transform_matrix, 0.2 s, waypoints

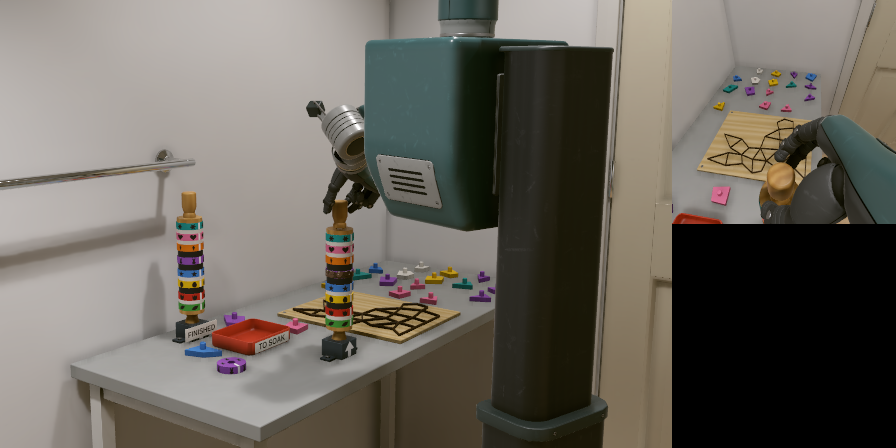R 555 -179 298, 56 8 -83, 15 -99 1, 41, tips 15 19 124, 24 75 125, 6 75 125, -10 40 66, -21 39 59. Base. Camera -722 771 557, 79 -58 -18, -59 -81 0
matrix: 0.817 0.154 0.556 0.555 0.131 -0.988 0.081 -0.179 0.562 0.007 -0.827 0.298; gripper: 0.041; thumb: 0.015 0.019 0.124; index: 0.024 0.075 0.125; middle: 0.006 0.075 0.125; ring: -0.010 0.040 0.066; little: -0.021 0.039 0.059
base: 0.000 0.000 0.000

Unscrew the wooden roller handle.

matrix: 0.817 0.154 0.556 0.554 0.131 -0.988 0.081 -0.180 0.562 0.007 -0.827 0.298; gripper: 0.028; thumb: 0.015 0.028 0.124; index: 0.024 0.065 0.125; middle: 0.006 0.065 0.125; ring: -0.010 0.040 0.067; little: -0.022 0.039 0.059
